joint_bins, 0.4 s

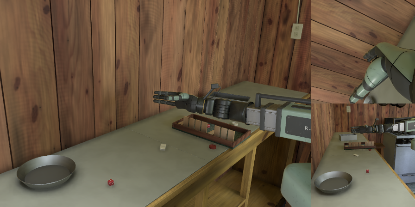R joints -44 85 34 34 107 -24 -5, 450 543 1153, -22 96 16, 96 25 -16, 96, tips 15 -12 123, 21 106 124, 4 106 125, -13 107 122. Torso joints 659. Camera -621 685 1487, 94 -10 -32, -10 -99 3

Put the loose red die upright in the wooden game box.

128 128 128 128 127 128 128 229 128 128 128 125 128 128 128 93 116 128 94 123 128
